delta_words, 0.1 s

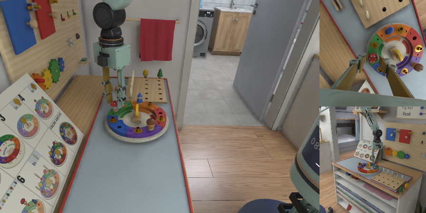R -166 458 779, 0 100 0, 84 0 -54, 54. Base. Camera 557, 3 52 85, 100 -6 0

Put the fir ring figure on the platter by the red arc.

R right 2 up 17 away 5 B500500500
